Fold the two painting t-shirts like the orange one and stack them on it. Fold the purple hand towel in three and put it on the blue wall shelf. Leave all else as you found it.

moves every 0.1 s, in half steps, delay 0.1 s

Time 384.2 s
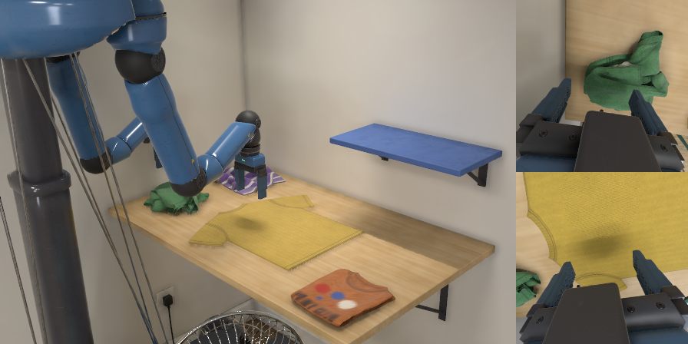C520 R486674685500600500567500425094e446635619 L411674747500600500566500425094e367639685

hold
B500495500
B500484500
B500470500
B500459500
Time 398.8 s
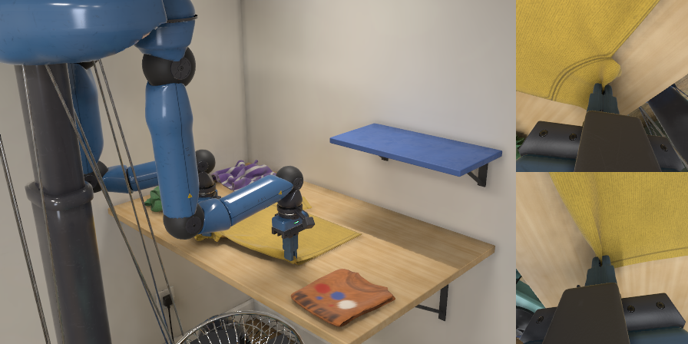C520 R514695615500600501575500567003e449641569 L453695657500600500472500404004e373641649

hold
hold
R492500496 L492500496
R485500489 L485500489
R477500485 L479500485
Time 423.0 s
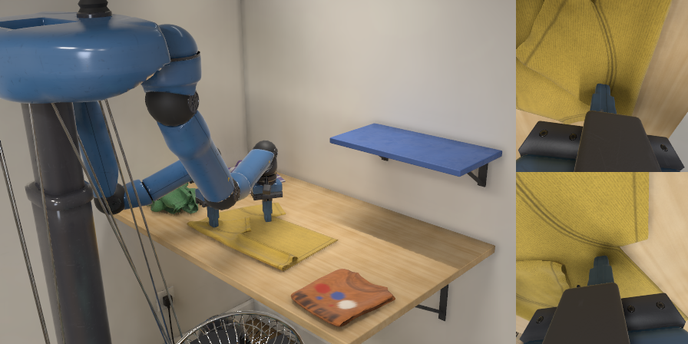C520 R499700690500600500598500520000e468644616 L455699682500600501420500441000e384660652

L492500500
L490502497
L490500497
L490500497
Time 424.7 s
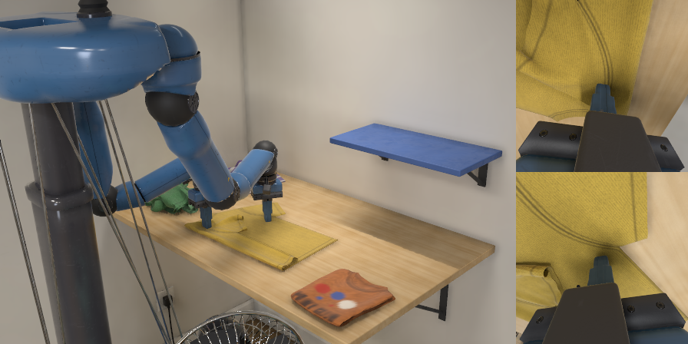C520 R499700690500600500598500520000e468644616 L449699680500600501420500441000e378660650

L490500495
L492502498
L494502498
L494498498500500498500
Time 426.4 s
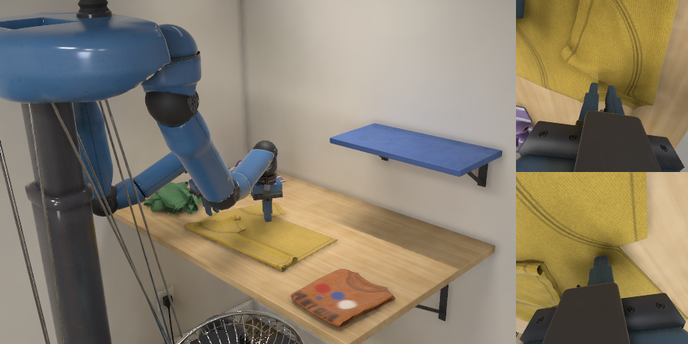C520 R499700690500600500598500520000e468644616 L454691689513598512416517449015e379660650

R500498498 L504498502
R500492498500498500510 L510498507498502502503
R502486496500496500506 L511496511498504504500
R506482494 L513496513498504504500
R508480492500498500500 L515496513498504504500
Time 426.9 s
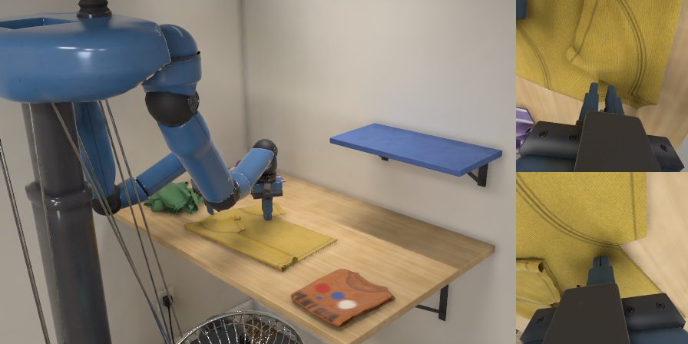C520 R499698690500600500598500521010e468644616 L456690691511599511415515450017e383660652

R509480491500496500497 L517496515498504504500
R511482489500496500500 L521496517498506504500
R515486485500494502507 L523498519496506504503
R521490481500490502500 L527500522496506504500
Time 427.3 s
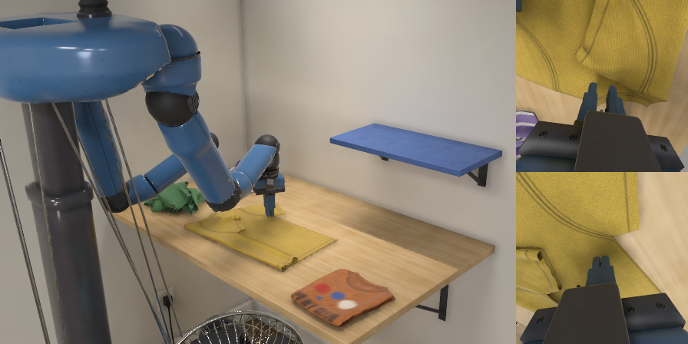C520 R501694687500600500597500524002e469645614 L461690694509599508412512453021e390659656

R528490476500486500508 L533500524498506506500
R538492468500484500500 L539500522498508506500
R549494459500482500504 L545500523496508504500
R557494449500480500500 L551500523496508504500
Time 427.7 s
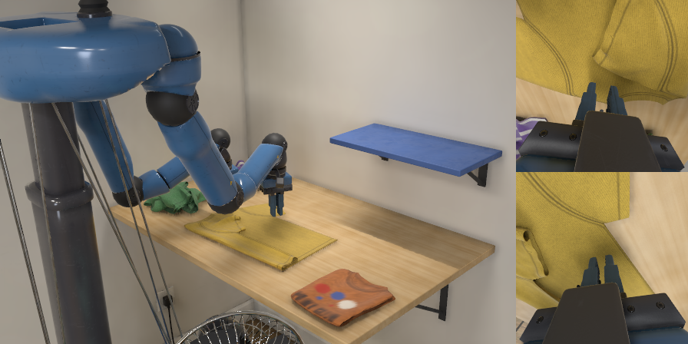C520 R509692681500600500594500534017e472646611 L468690699505600505410507458021e400656661

R561494446500480500505 L553500523498508504503
R563496448500482500500 L553502519498508504500
R559496449500482498500 L553502519498508504500
R553498453498482498500 L549502519498508504500
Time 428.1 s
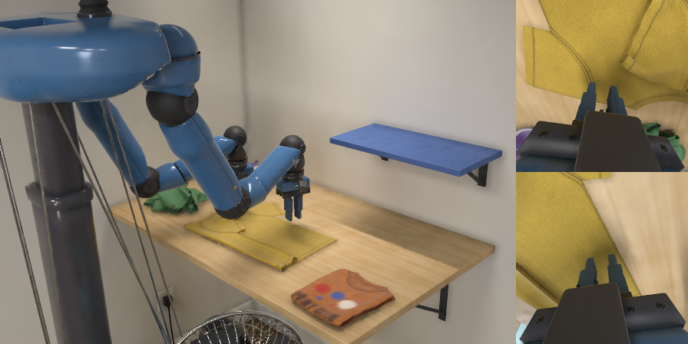C520 R522691670500600501588500548022e476647605 L480690704502600502407502463024e412651668

R547500459498482500500 L545502517498508502500
R540500466500486500500 L541504515498506502500
R534502470500488500503 L541506515500506500500
R532506472500490500500 L539506514500506498500
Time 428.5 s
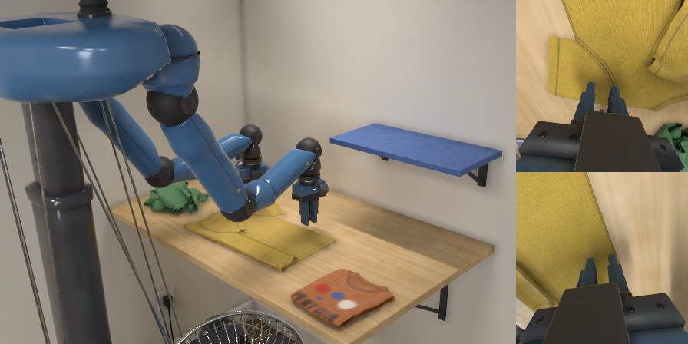C520 R532691661500600500581500558022e480647603 L490691708499600500405499468024e421645672

R530508474500490500500 L535506514500504498500
R526508475500490498500 L533508512500504500500
R523508479500492498500 L529508510500504500500
R521508481500492500500 L527508510500504498500
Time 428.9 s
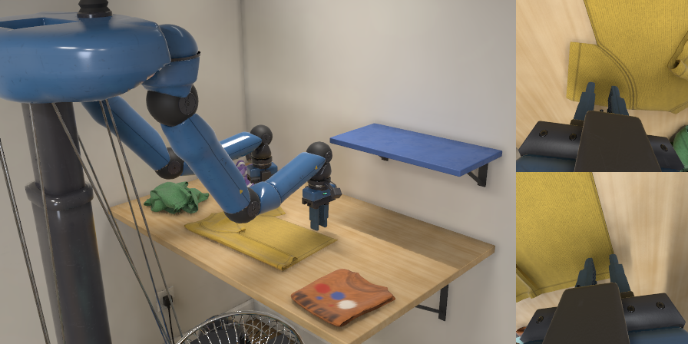C520 R539693656500600500576500564025e482647600 L498693711500600500404499472024e428640675

R519508483500492500500 L526508508500504498500
R515510487500492500500 L522508505502504500500
R513510489500494500500 L520506505502504500500
R511508491500494500500 L516506505
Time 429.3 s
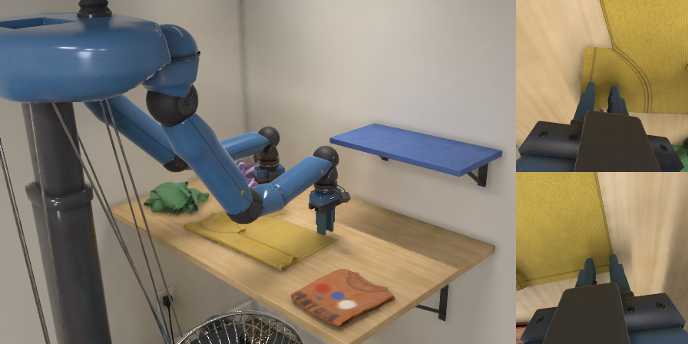C520 R542695652500600500573500569025e484647599 L503695713500600500403500475024e432636677

R508506492 L512504505500502500500
R504502496500498498500 L508502502
hold
R498500500
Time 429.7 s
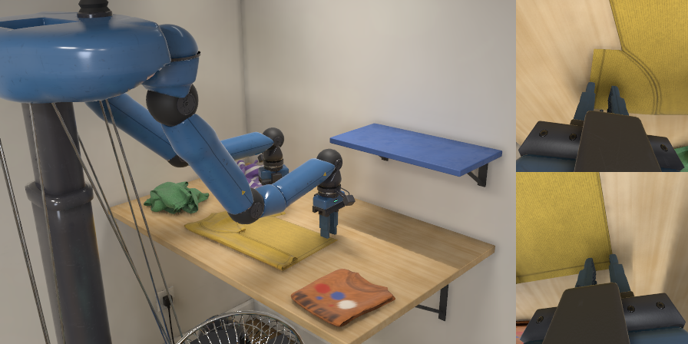C520 R544696651500600500571500571025e484647599 L505696713500600500403500476024e434634678

hold
hold
R500504498 L500504500
R500508498 L500510500
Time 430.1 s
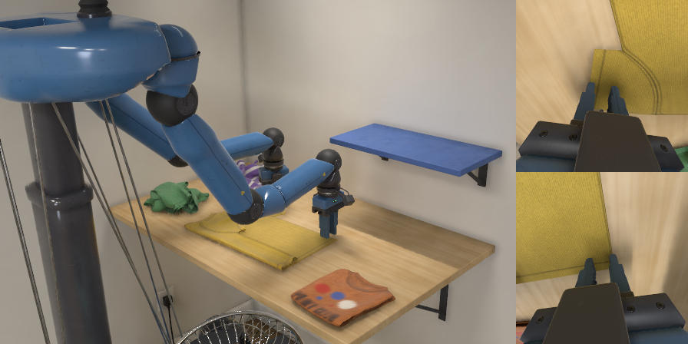C520 R544696651500600500571499571025e484647599 L505696713500600500403500476024e434634678

R498514498 L500514500
R498516496 L500514500
R498514496 L500514500
R500510498 L502510500
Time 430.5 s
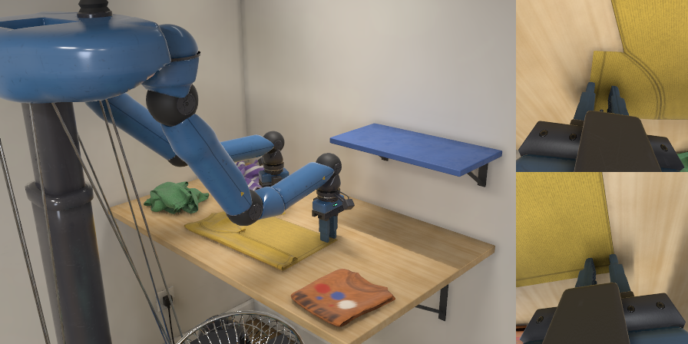C520 R544700650500600500571500571024e483648598 L506700714500600500403500476024e434633678

hold
hold
hold
R498504498498500502493 L496508500500500500493
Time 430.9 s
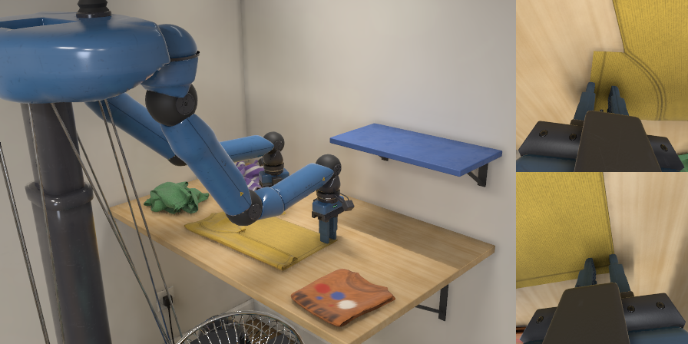C520 R544700650500600500571499571024e483647598 L506700714500600501403500476024e435633678

R496506496500500502490 L494508498500500500490
R496506496500500500500 L494508498
R496504496 L492508498498500502490
R496506496 L492508498498500502492
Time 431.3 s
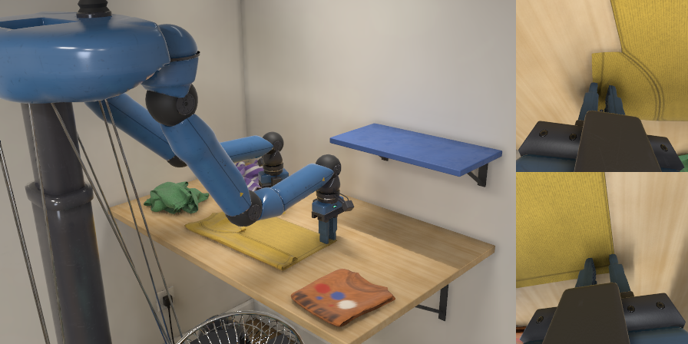C520 R543700650500600500571500571015e483648598 L505700713501600500403501476014e434634678

R498506498500500500493 L492508498
R496506496 L492508498
R496506496500500500495 L492508500500500500495
R496506496 L492508500
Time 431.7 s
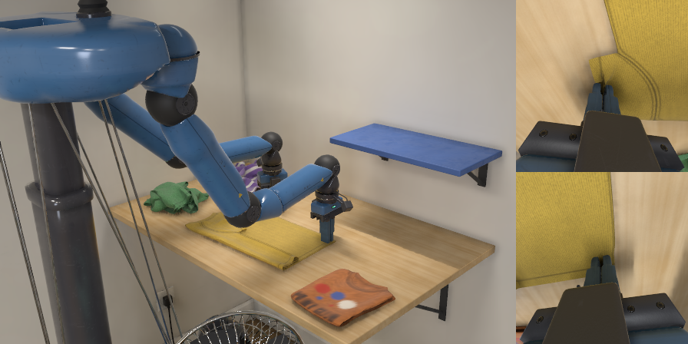C520 R542700649501600500571499571000e482649597 L504700713501600500403501476005e432635677

R496506496 L492508498500500502500
hold
hold
L496508500500500502490
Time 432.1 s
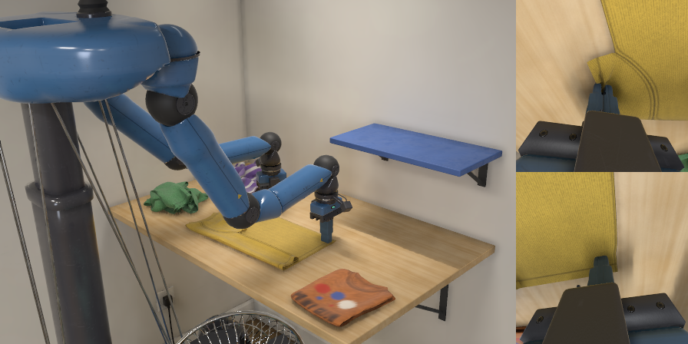C520 R542700649501600500571499571000e482649597 L504700713501600501403501476005e432636677

hold
hold
R498500498 L496500498
R496496498 L494494498498498502500
R496490496 L494484498500496500500
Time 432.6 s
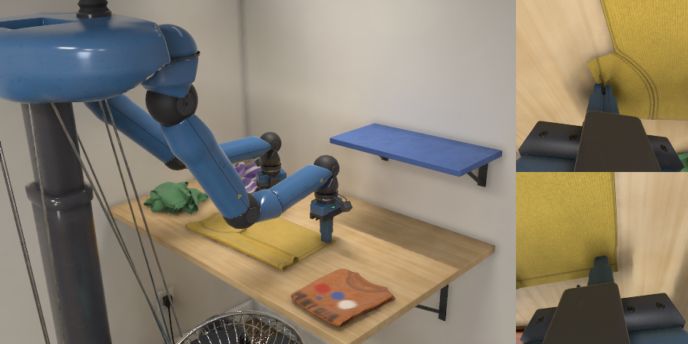C520 R542700648500600500571500571000e481649597 L503699713500600501403500476004e432636677

R496484496 L494478496500496500500
R496484496 L494478496
R496486498 L496482498500498500500
L498490498
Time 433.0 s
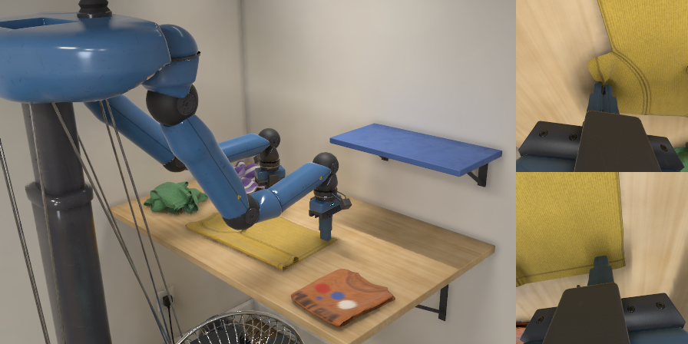C520 R541697648500600500571500571000e481649596 L502695712500600500404500474004e430637676

hold
L500500500
hold
R500498500500500500508
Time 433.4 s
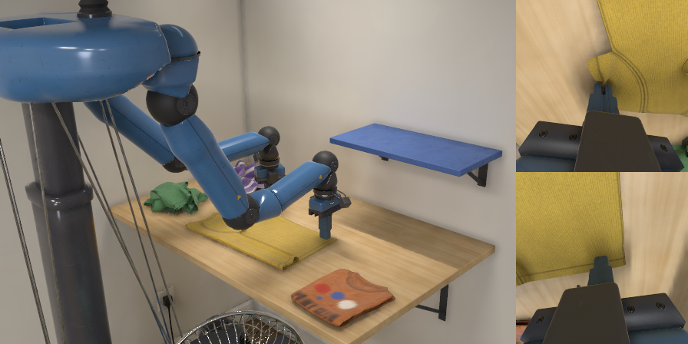C520 R541696648500600500571500571000e481649596 L502694712500600500404500473004e430637676

R502498500
R504500502500500500517
R506502504
R506502504500500500528
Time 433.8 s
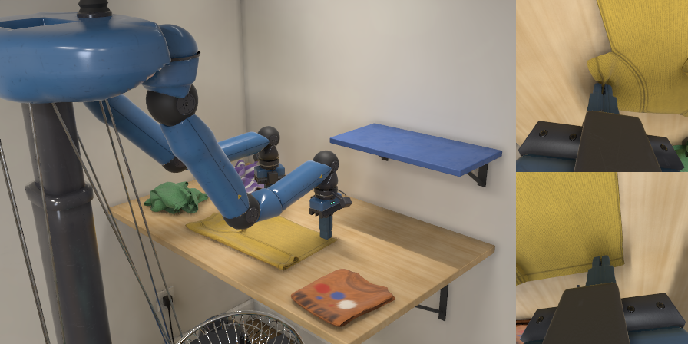C520 R542696648500600500571500571016e482649597 L502694712500600500404500473004e430638676

R504502504
R504502504500500500506
R502504502
R500506500
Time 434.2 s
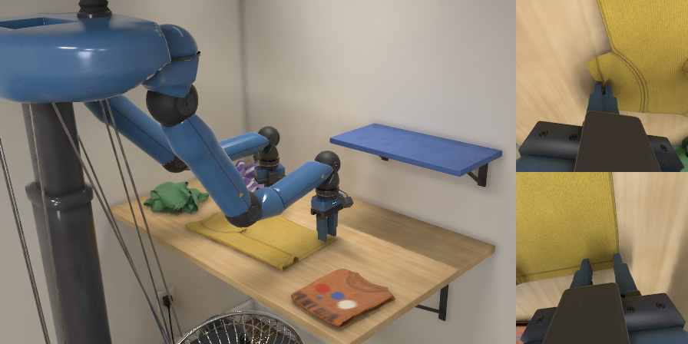C520 R543697649500600500571500571036e482648598 L502694712500600500404500473004e430638676

R500510500
R500512500
R500512500
R500510500
